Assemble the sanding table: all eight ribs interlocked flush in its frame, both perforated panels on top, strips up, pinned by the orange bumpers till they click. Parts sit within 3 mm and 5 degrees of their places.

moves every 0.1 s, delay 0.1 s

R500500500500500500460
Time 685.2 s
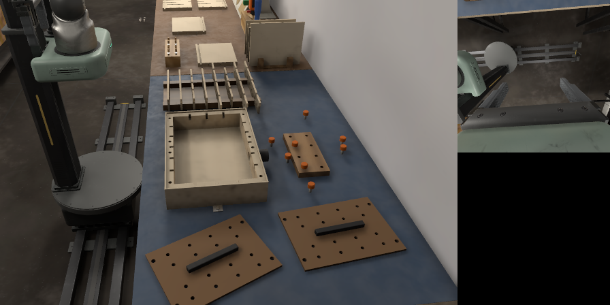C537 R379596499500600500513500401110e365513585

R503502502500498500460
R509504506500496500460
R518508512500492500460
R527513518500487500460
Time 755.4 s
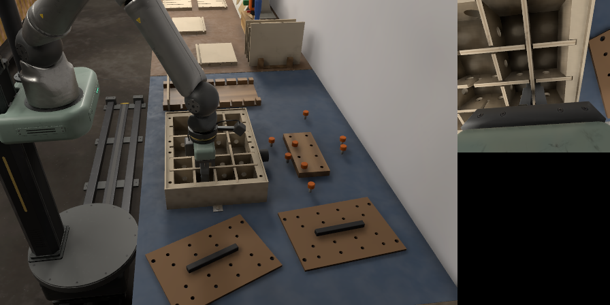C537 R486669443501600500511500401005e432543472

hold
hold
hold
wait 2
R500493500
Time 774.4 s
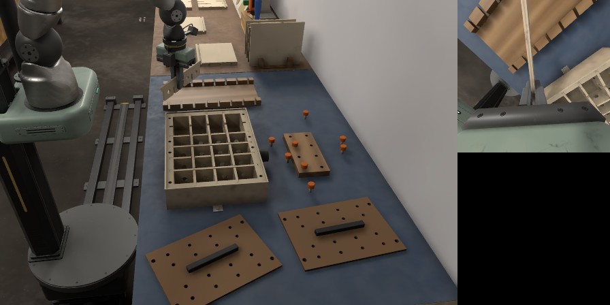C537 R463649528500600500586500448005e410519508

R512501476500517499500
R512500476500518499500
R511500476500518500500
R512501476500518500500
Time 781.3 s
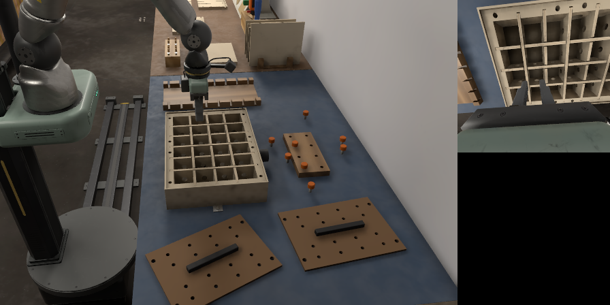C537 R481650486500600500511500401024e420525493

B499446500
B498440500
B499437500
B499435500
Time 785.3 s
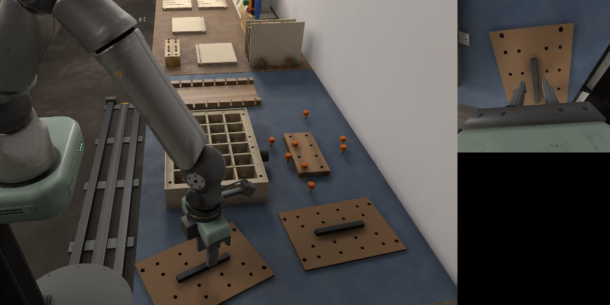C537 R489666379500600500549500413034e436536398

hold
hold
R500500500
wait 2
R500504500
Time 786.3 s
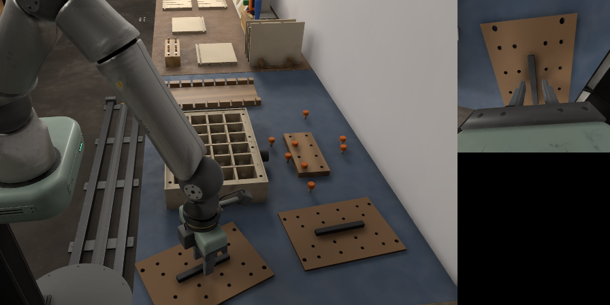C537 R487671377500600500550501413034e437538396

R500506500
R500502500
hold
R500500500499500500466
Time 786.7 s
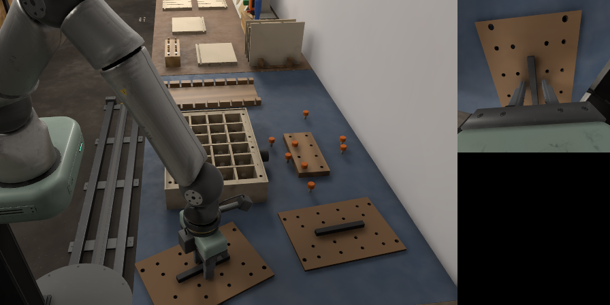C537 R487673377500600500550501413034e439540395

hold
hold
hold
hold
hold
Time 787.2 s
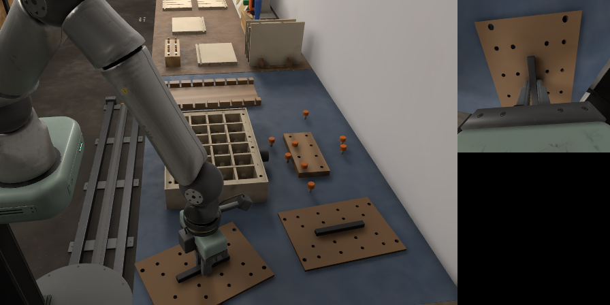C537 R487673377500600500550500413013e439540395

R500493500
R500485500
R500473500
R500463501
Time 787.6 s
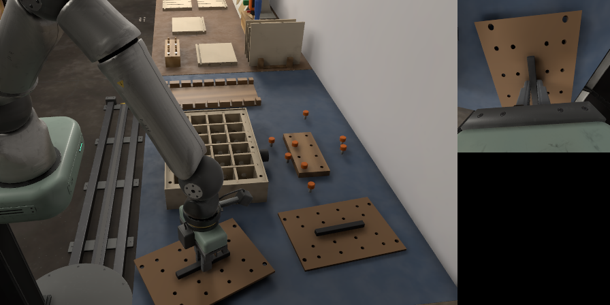C537 R487669377500600499549500413013e438538396

R500459505
R500461510501502500500
R501471522501504500500
R502480534500506501500
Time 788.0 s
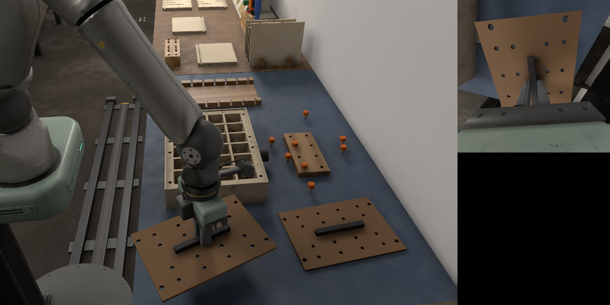C537 R488652380500600500548500412013e429529402

R502490543500507501500
R502497547500508501500
R502499549500508501500
R502500550501508501500
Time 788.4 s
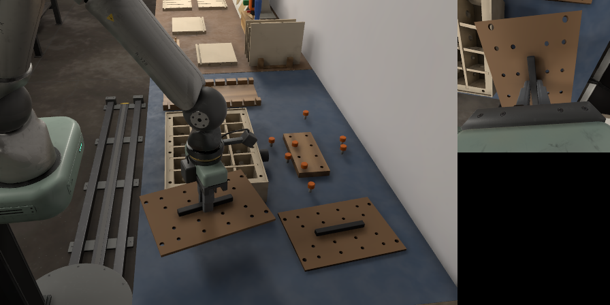C537 R489648400498600500537500407013e427525412

R502499549501508500500
R502500549500508500500
R502500549500508501500
R503500549501508501500
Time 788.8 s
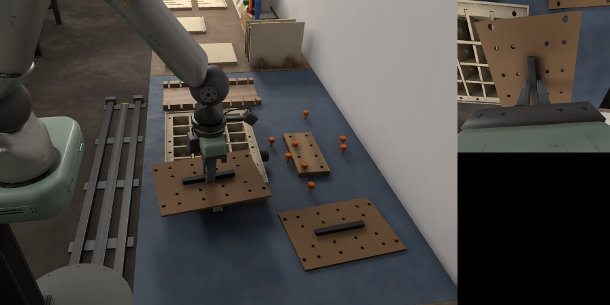C537 R489648422498600500525501403013e428524421

R503501548501508501500
R502503544501507500500
R501507535501505500500
R500510524500504500500
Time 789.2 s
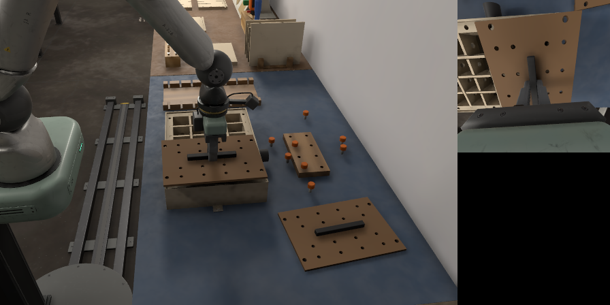C537 R491649443497600502514502401013e430525430

R501510513
R501507505
R500503500501500500500
hold
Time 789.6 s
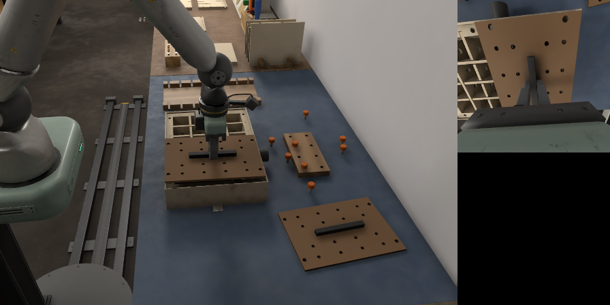C537 R491653447497600502511502401013e434527434

R500499500
hold
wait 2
R500503500
R499506500
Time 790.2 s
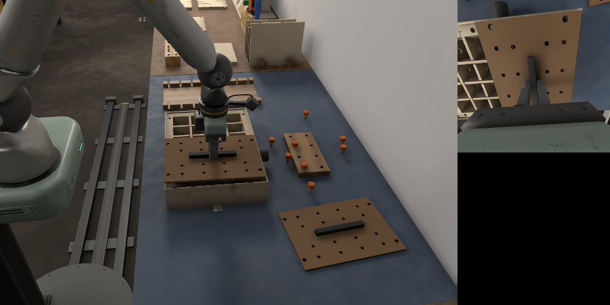C537 R491653447497600502511503401013e434527433

R499506500
R500504500
R501502498
R501500496
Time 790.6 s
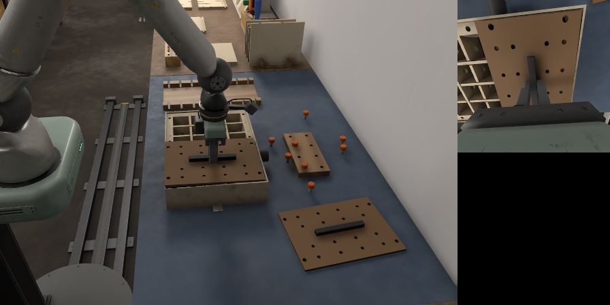C537 R491656447497600502511503401013e435528433

R501499497
R502499500
R504500500
R504500500
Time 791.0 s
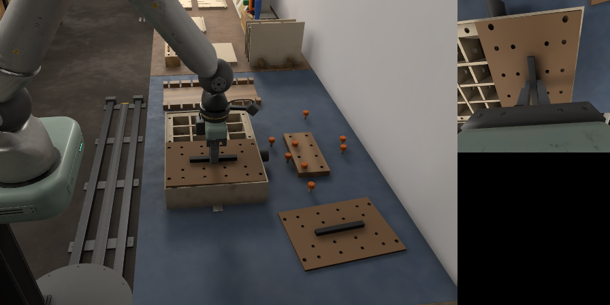C537 R492656447497600502511503401013e436529433

R502500500499500499500
R502502500
R502502500499500498500
R502503500498500498500
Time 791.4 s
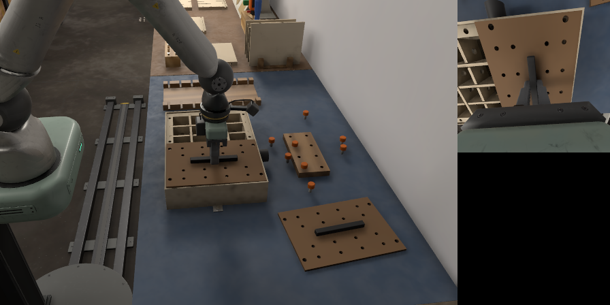C537 R492657447498600501511502401013e436529434

R501503499
R500502499
hold
hold
R500499500
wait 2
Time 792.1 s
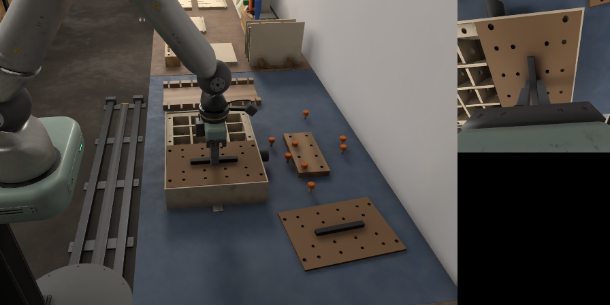C537 R492657447499600500511500401013e436529435

hold
R500500500500500500520
hold
R499501500
hold
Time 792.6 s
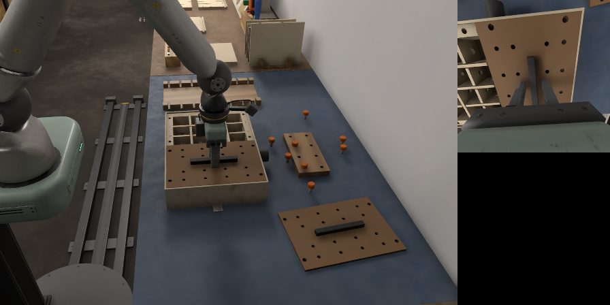C537 R492658447499600500511500401033e436529435

R500498499
R502492498
R508487495500500499500
R520485489500499498500
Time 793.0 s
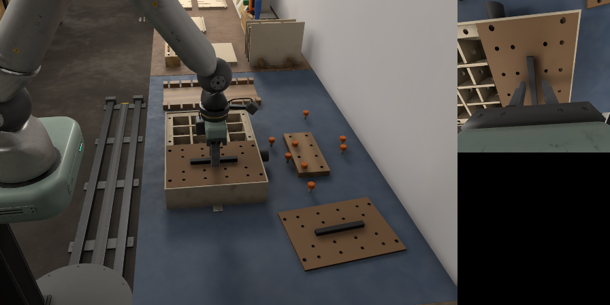C537 R492655446499600500511500401033e435528434

R531488482500498497500
R540495477500498497500
R546501473501498496500
R549504472501498496500
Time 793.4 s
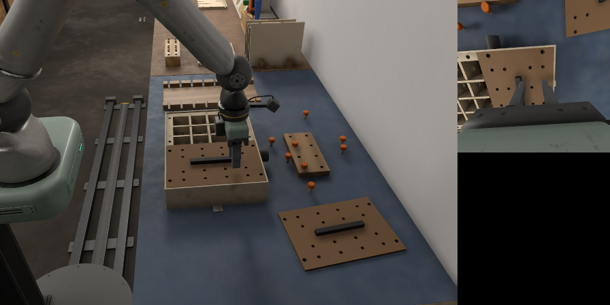C537 R507651438504600500513500401033e438530431

R548503472501498496500
R548503472500497495500
R548504472500497495500
R548504473501498495500
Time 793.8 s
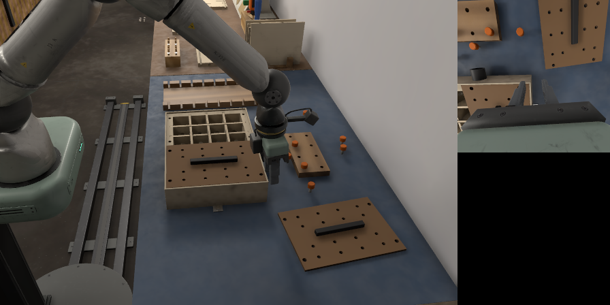C537 R529653425510600502517500402033e449540424

R548503472501498495500
R548503472501498495500
R547505474501498496500
R543509475500498496500
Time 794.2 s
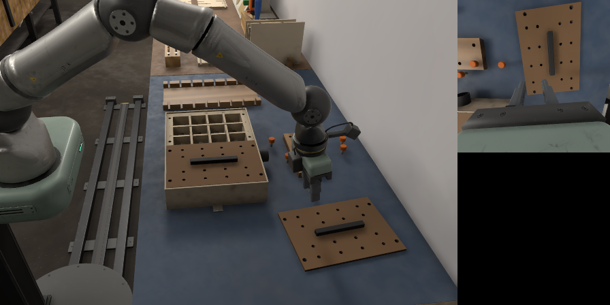C537 R550654412516599504520500402033e459553416

R536514480500498496500
R524520487
R513522493500500498500
R506518497
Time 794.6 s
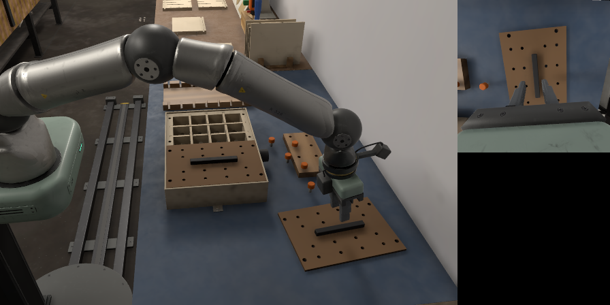C537 R563662405519598505523500403033e467571411

R501511499
R500505500
hold
hold
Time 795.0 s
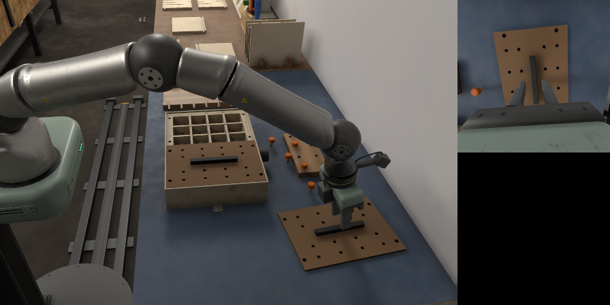C537 R564666404520598504523500403033e469574411

R500504500
R500509500
R501514500
R501514500
R500511500
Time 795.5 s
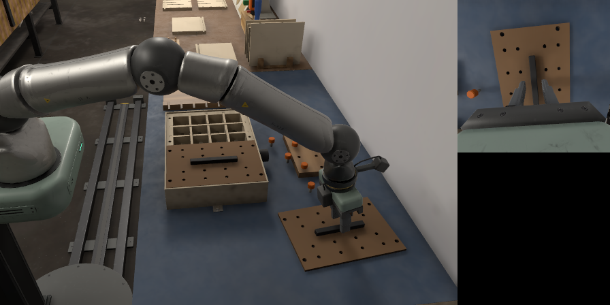C537 R564669404520598504523500403033e470577411

R500506500
hold
hold
R500500500500500500466
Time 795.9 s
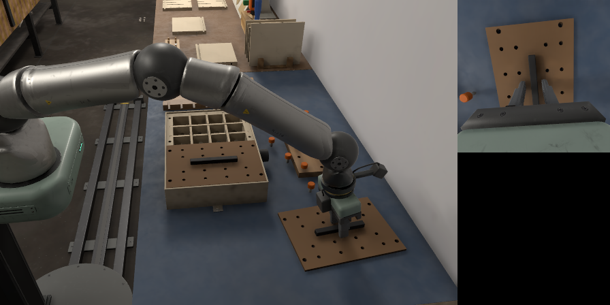C537 R564673404520598504523500403033e470578411

hold
hold
R500500500
hold
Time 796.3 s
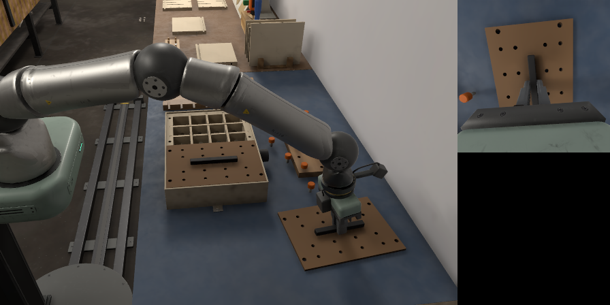C537 R564672404520598504523500403013e470578411

hold
hold
hold
R500500499
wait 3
R500493500
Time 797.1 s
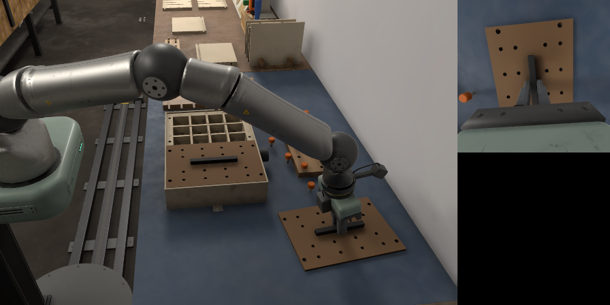C537 R564672404520598504523500403013e470579411

R500483500
R500469500
R499460501
R495457505
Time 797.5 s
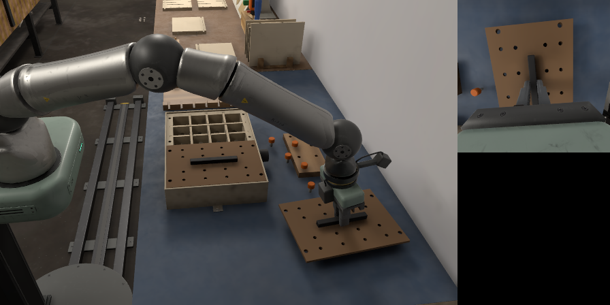C537 R564663404520598504523500403013e469575411

R489461511
R480472522
R472483530500501501500
R467492536500502501500
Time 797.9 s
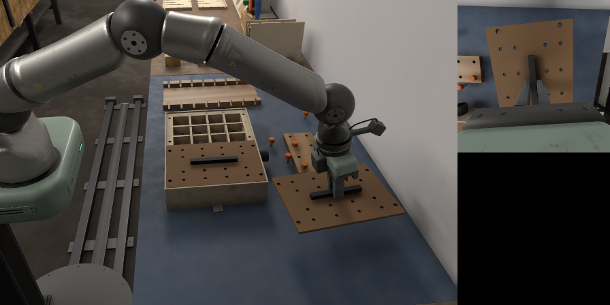C537 R558649411520598504522500403013e463560414

R464497538500502500500
R463499539499502500500
R463499539
R464500539500501501500
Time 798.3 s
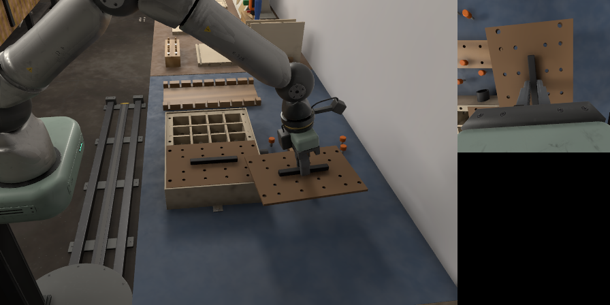C537 R542647428521598503519499402013e453545423

R463500538500502501500
R463499539
R463499540499501501500
R464499539499502501500
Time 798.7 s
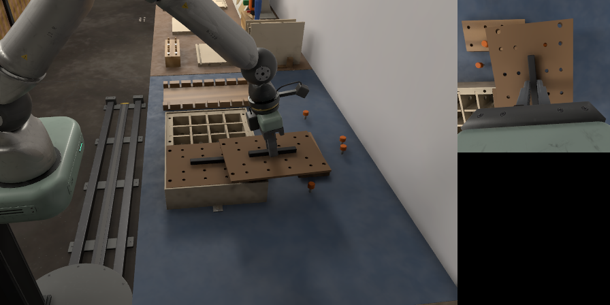C537 R526647446520598502517498401013e444535432

R464499539
R463500539500501500500
R463500539500502500500
R464499539500502501500
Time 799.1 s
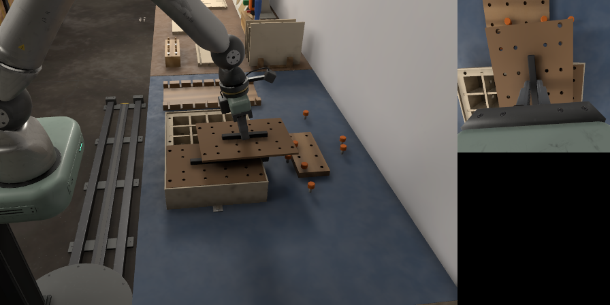C537 R509648463520598501514498401013e435529443

R464499539499501501500
R464501538499501500500
R466502536500501500500
R473507529500501501500
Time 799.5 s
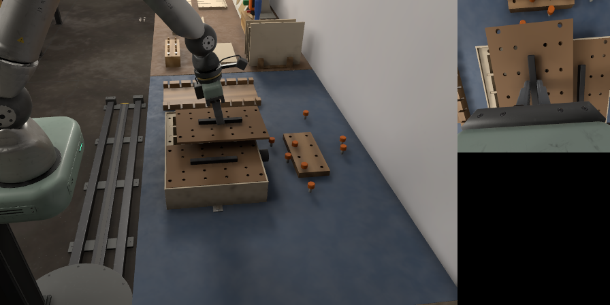C537 R493648480520598499512497401013e426526452

R481511521
R489510511
R496507504
R499504501
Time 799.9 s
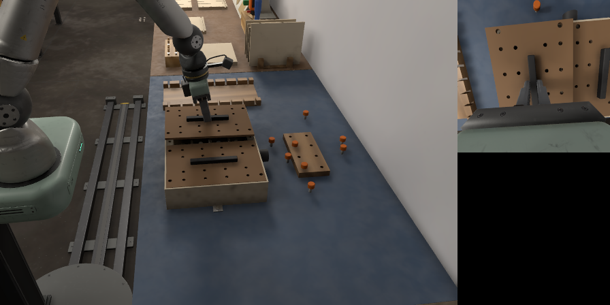C537 R486652488519598499511497401013e424526458

hold
hold
hold
R501503500
